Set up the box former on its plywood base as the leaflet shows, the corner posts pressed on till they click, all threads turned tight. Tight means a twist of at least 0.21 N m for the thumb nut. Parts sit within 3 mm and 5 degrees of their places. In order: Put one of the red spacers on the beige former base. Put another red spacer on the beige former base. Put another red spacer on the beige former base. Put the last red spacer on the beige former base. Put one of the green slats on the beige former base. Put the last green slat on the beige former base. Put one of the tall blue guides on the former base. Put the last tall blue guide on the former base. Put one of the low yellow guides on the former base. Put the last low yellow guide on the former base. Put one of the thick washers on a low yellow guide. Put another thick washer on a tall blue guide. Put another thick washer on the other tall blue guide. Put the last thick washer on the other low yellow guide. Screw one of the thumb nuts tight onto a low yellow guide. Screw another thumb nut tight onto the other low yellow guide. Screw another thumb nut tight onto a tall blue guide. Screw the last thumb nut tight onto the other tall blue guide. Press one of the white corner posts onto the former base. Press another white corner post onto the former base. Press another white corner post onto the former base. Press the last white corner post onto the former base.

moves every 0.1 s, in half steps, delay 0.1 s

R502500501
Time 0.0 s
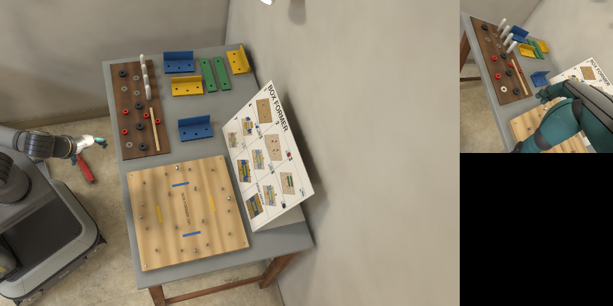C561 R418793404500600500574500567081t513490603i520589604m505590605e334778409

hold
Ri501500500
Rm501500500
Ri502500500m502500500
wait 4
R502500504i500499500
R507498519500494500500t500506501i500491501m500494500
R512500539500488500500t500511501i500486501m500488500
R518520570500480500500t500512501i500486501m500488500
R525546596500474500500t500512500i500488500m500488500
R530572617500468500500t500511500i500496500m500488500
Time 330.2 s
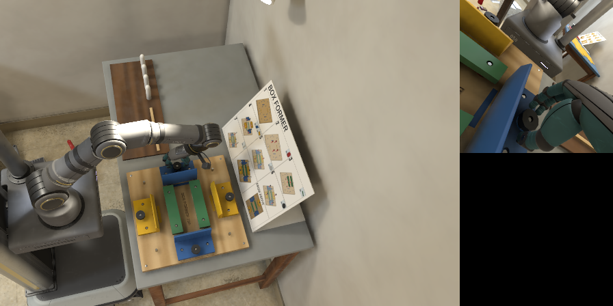C561 R483834419500600500400500497037t512514604i520564606m505564606e438764401

hold
hold
Rt500502500i500496499m501496499
R501500498500502500500t500504500i500494499m501494499
R501502498500506500500i500494500m500495500
R499500497500512500500t500504500m500495500
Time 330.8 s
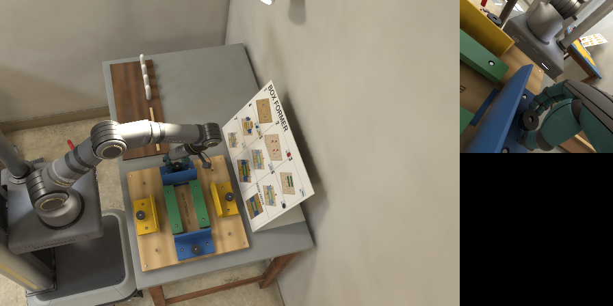C561 R483834419500600500400500496031t512517604i520560605m506560605e438764401

R499500497500530500500t500504500i500501500m500495500
R499500497501552498500t500504500m500499500
R501500498499588494500t500504500m500501500
R500500500498620489500i499497500m500497499
R497498501493644486500t502512497i499492499m499491497
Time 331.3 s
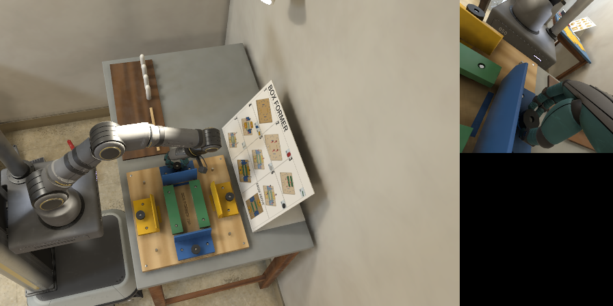C561 R483834419502600499403502526026t511521604i520560605m506558606e436760397

R497498501488658485500t504522492i498487497m499487495
R500498500488664489500t504527489i498487496m499486494
R500496500492664494500
R501496498504664498500t503527489i498487496m500486495
R501496498513664499500
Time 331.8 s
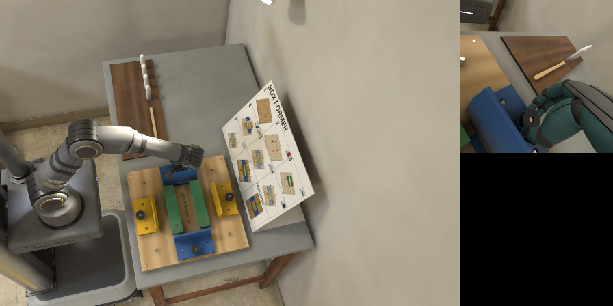C561 R483834419504599489462512592022t512522604i520556605m505556605e425749392

R501496496519664496500t503521493i499491498m500490497
R501496496519660493500t504520494i499493498
R499496494514642493500t506520494
R499498494509618494500t509523493i498492498m499487495
R501498496505580496500t511525491i498491497m498485494
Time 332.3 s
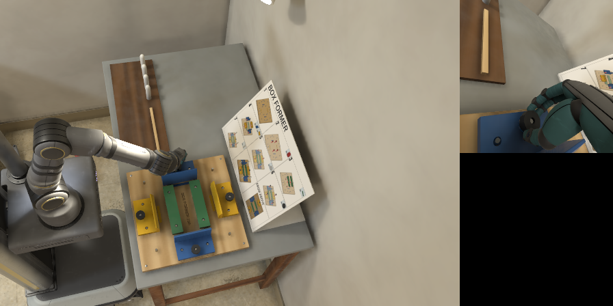C561 R483834419498600498561503579021t506522603i520555605m506557606e408740386

Rt513525490i498488496m498484493
R500498500t514524491i498487496
Rt515524491
R500498500498502499500t516524491i497487496
hold
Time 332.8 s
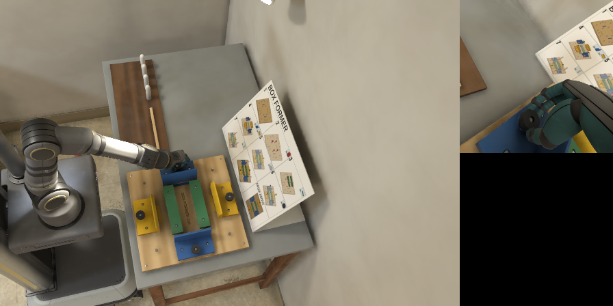C561 R483834418500600501585500553018t504525603i521555605m505556605e403739384

hold
Rt518525490
Rt514519494i497490497m500489495
R500496500t505507499i499497499m500496499
Rt499500500i500501500m500501500
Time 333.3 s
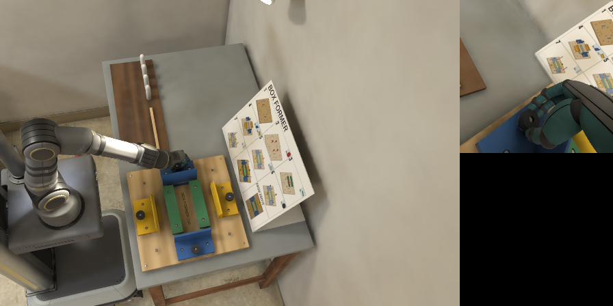C561 R483834418500600500585500553018t505525603i521556605m505556605e403739384

Rt500499500m500501500
Rt500498500i500502500m500501500
R501496498t501498500i500502500m500502500
R501488498t502494500i500505500m500505499
R500468500t505489501i500509500m500510499
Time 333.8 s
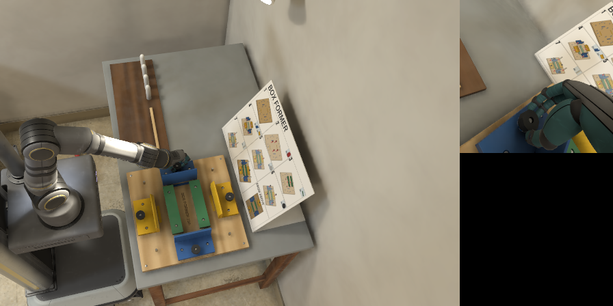C561 R483834418500600500585500553023t503522603i521558605m505558606e403739384

R499448504t506491501i499507500m500507499
R488432528500498500500t506494501
R474426560500496500500t504498500
R460432596500494500500t503499500m501500500
R449442623500492500500
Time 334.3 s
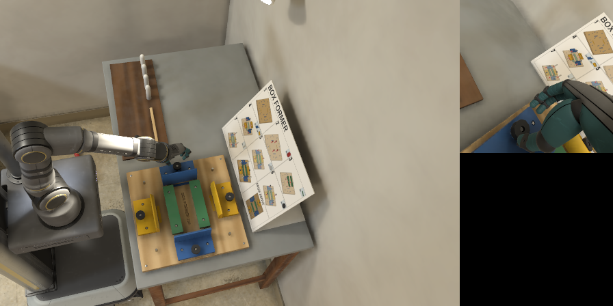C561 R481825422500600500584500554041t511512604i520566605m505566605e398738381

R443454640500492500500
R437462648500492500500
R437470652500490500500
R435474654502490501500
R435478654502490501500
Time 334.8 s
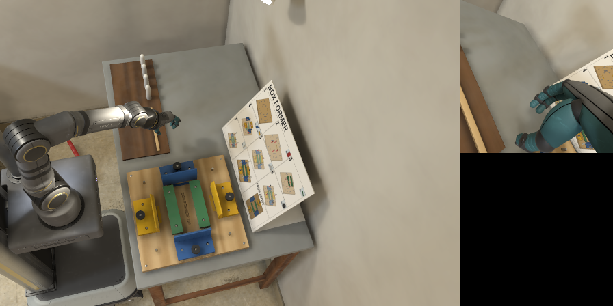C561 R470815450500600499581500559042t512512604i520566605m506567605e397738385

R435482654502490501500
R435488654502490501500e520518574
R435494651503490499500
R440502640503492499500
R447510623501492498500
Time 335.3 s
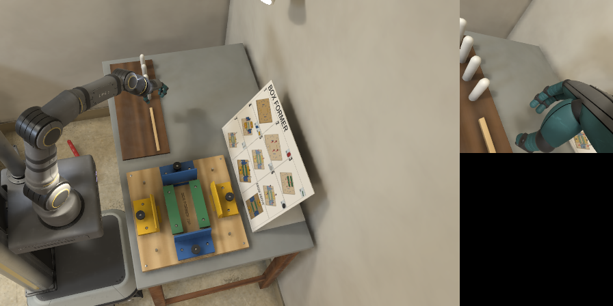C561 R459813476500600499577501564042t512512604i520566605m506567605e401740395

R460524591
R472532563
R484528535
R494518516502498501500
hold
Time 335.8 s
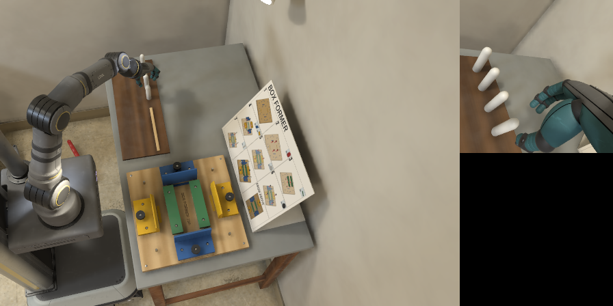C561 R451817494500600499575500566042t512512604i520566605m506567605e402745407

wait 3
R501498498
hold
hold
R502496497
hold
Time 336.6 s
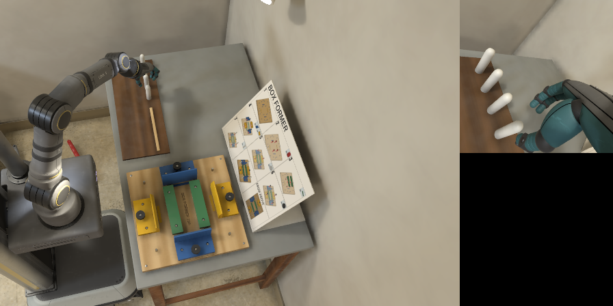C561 R451818495500600500574500567042t512512604i520566605m506567605e403745408

hold
hold
hold
R501528498t500506500i500494500m500495500
R503556499t500511500i500489500m500489500
R501574498t500512500i500488500m500488500
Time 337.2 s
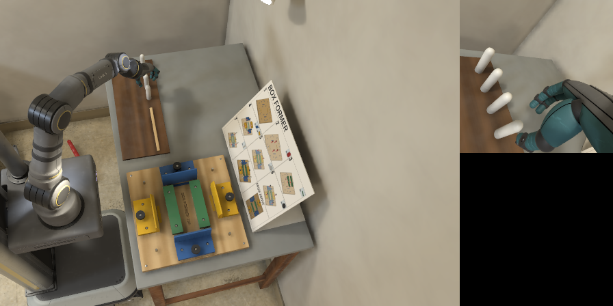C561 R451820495500600500574500567033t512516604i520561605m506562605e403746408

R501572498t500511500i500489500m500488500
R501552498t500508500i500494500m500495500
Rt500503500i500496500m500496500
R501512498t500499500m500499500
Rt501506498i499495499m499496499
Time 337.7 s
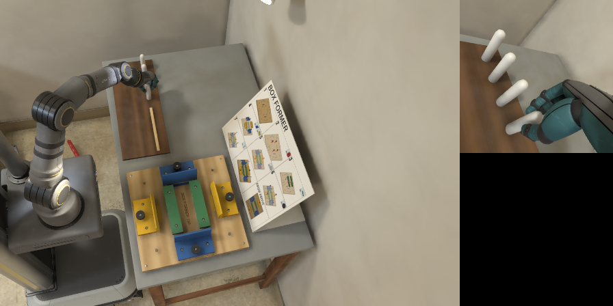C561 R451830495500600500574500567014t512525605i520551606m506552605e403748412

Rt502514495i499493497m499493497
Rt502518493i498492496m499492496
Ri498492497
Ri498491497m500491497
Rt502516495
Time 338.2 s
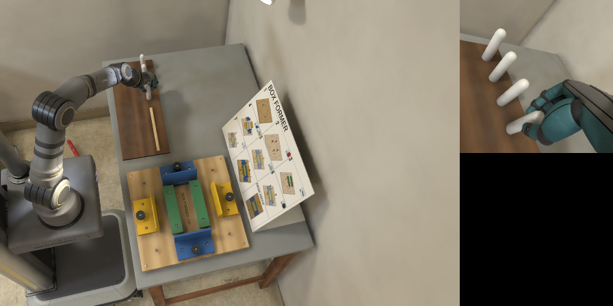C561 R451830495500600500574500567010t513528603i520550605m505551605e403748412

Ri499490497
R501496498
R501474498
R503450495
R512420479t501515495i498493497m499493496
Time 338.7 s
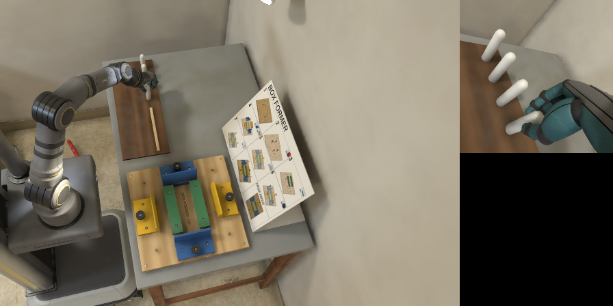C561 R451828495500600500574500567010t513527604i521549605m505550605e403747411

R524408456t501513496i498493498m499494497
R547412423t500512496i498494498
R565430392
R578450369t501513496
R584464356i498493497
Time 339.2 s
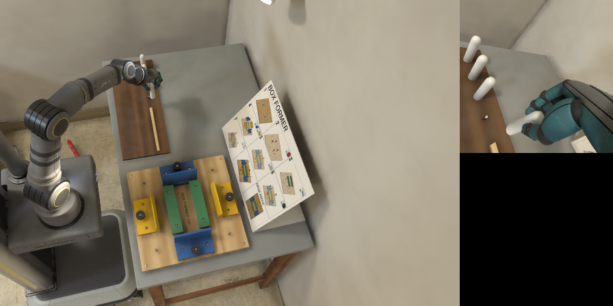C561 R458814484500600500574500567010t512527604i520550605m505550605e403743401

R585474352t501515495i498492497m500493497
R587478351
R588482350t502516494
R588486350t502517494i499491497m500492497
R588488350
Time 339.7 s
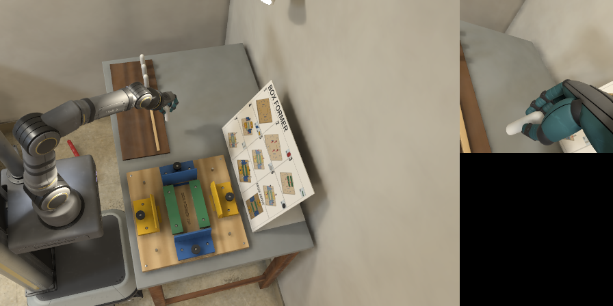C561 R475809453500600500574500567010t512527604i520550605m505550605e400739386

R588490350m500492496
R588492350
R588492350t501515495i498492497
R587494351
R587496351
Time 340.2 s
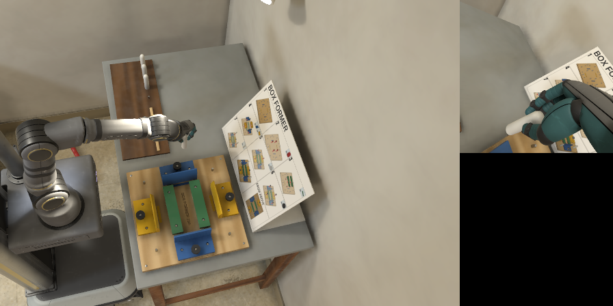C561 R490807428499600500574500567010t512527604i520549605m505550605e401739383

R587498351t501514495m500493497
R587502351i499493497
R587504351
R587506351t502515495
R588508350499500497500t502516494i498492497
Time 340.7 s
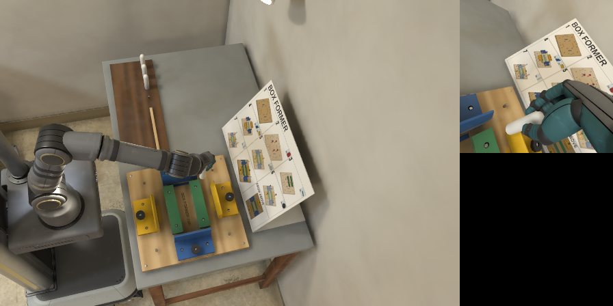C561 R508807397499600500574500567010t512527604i520549605m505550605e415742382

R587512351t502517494m500492496
R586518350e600562466
R583524354e601574457
R574538371e592578453
R561550394
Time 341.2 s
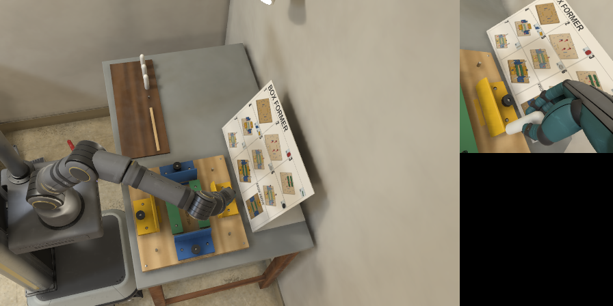C561 R524811370500600500574500567010t512527604i520549605m506550605e434754375

R539560430
R522562460
R511546483
R503528495
hold
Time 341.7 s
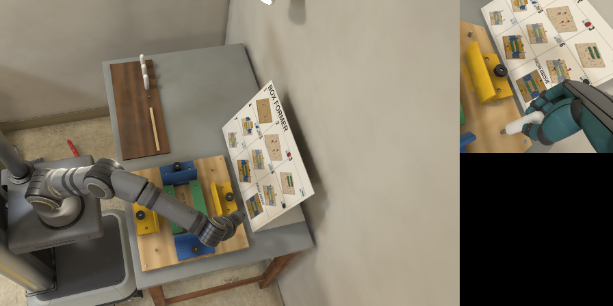C561 R530821361500600500574500567010t512527604i520549605m506550605e441762370

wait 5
R499500502
hold
hold
hold
hold
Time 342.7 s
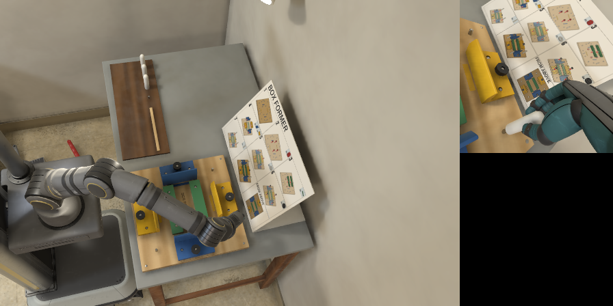C561 R529821361501600500574500567010t512527604i520549605m506550605e440761370

R500506500
R500512500499500497500
R500514500
R500514500
R500514500
R501516498
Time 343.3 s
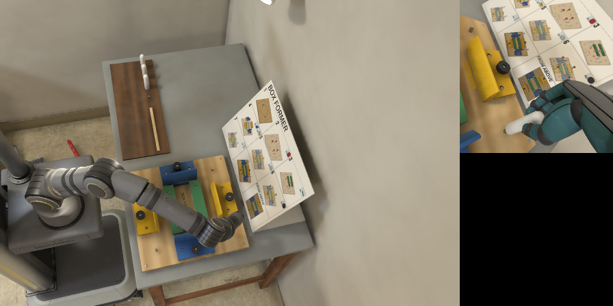C561 R529824361502600500574499567010t512527604i520549605m506550605e440761370

R498518499
R498518499
R498514499
hold
hold
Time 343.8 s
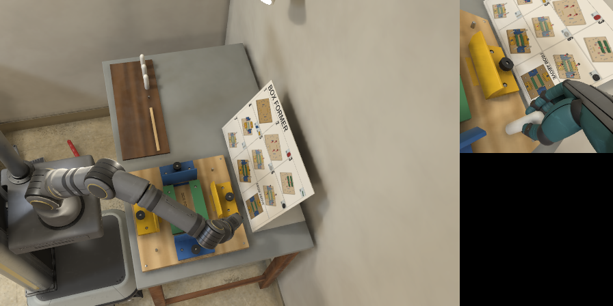C561 R529827361502600500574499567010t512527604i520549605m506550605e441762370

hold
Rt503517494m499491496
hold
R500500500t504520493i498490497m499490495
R500502500t504523490i498488495m500488494
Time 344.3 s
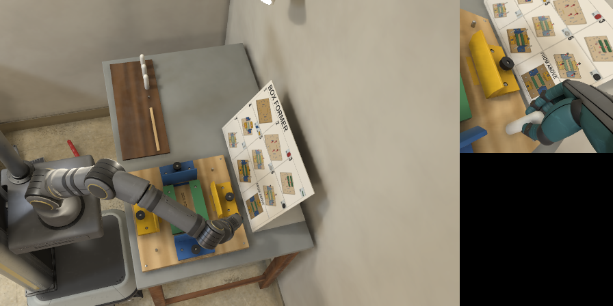C561 R529827361502600500574499567010t512527604i520549605m505550605e441762370

R500506500t503524490
R500512500t503525489i497486494m499487493
R500516500i496487495
R500522500
R500526500
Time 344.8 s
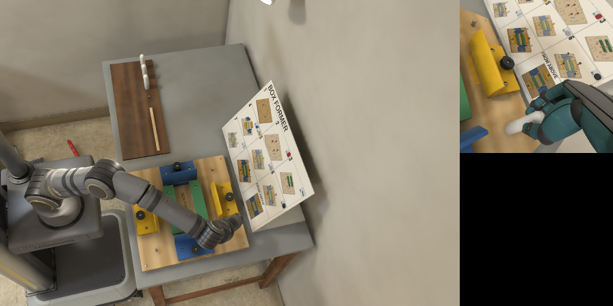C561 R529828361502600500574498567009t512528604i519549605m503550604e441762370

hold
hold
R503522499
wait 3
R503510499
R503500499
R503494499
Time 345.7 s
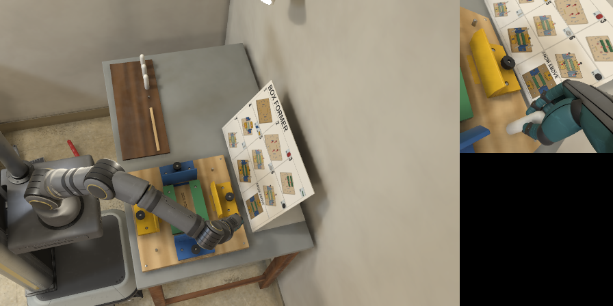C561 R529828361502600500574498567009t512528604i519549605m503549604e441762370

R503492499
hold
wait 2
R501494498t503519493i499489496m501491496
R501492498t501507498i500496499m501497499
Rt500499500i500501500m500501500
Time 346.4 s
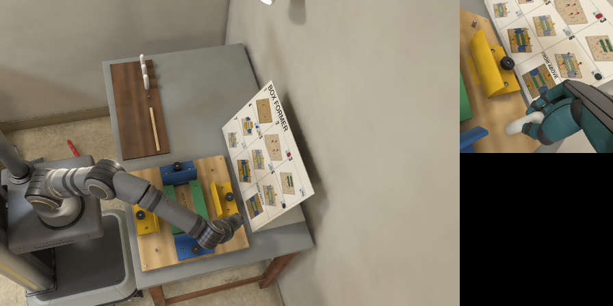C561 R529827361502600500574499567010t512527604i520550606m504550605e441762370

Rt500499500i499501500
R500490500t500499500i499502500m499502500
R500486500t500498500i499502500m499502500
R500466500t500495500i500507500m500506500
R498444503t500489500i500512499m501512500
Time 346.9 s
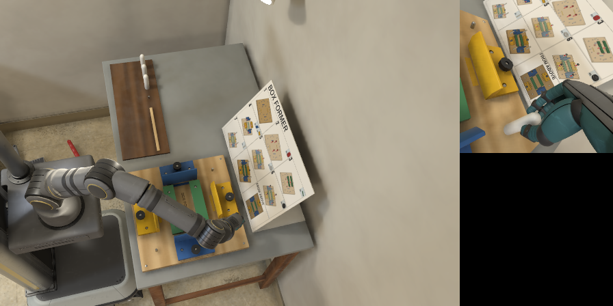C561 R529825361502600500574499567018t512523604i519554606m503553605e440762370

R487422523t500488500i501513499m502513500
R472414549t500492500
R451428588i501504500
R434448620m501502500
R421468640
